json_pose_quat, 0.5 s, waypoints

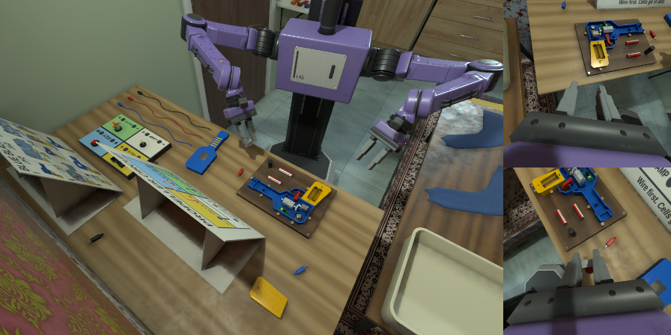R 520 -142 97, 34 45 -82, 80 -60 -1, 23. L 508 235 123, 51 -39 -77, -60 -80 0, 36. Base. Camera 1100 77 707, -59 -21 -78, -35 94 1
{"right": {"position": [0.520, -0.142, 0.097], "rotation": [0.134, -0.856, -0.424, -0.264], "gripper": 0.023}, "left": {"position": [0.508, 0.235, 0.123], "rotation": [0.109, 0.893, -0.297, 0.320], "gripper": 0.036}, "base": [0.000, 0.000, 0.000]}

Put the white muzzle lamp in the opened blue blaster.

{"right": {"position": [0.628, -0.086, 0.086], "rotation": [0.181, -0.768, -0.566, -0.240], "gripper": 0.019}, "left": {"rotation": [0.110, 0.893, -0.298, 0.320]}, "base": [-0.001, 0.000, 0.000]}
